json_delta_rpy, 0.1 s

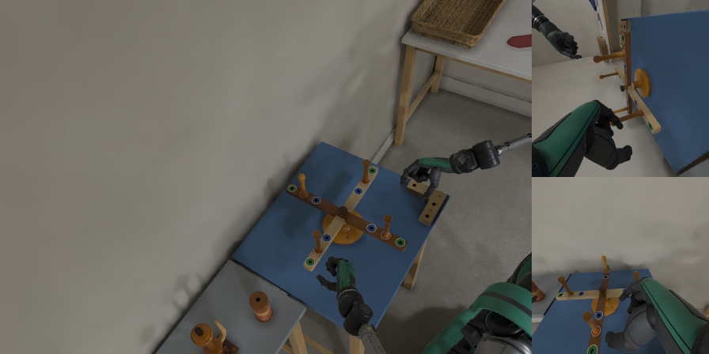R 472 22 258, 4 64 -77, 100 -6 0, 40, tips 15 9 124, 15 84 125, 6 43 74, -10 41 66, -22 39 60. L 490 366 180, 84 22 -50, -25 97 -1, 19, tips 15 -23 124, 15 -71 126, 6 -43 74, -10 -40 66, -21 -39 59. Base. Camera 62 711 1401, 53 -29 -80, -63 -76 -15

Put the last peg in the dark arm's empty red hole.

{"done": true}
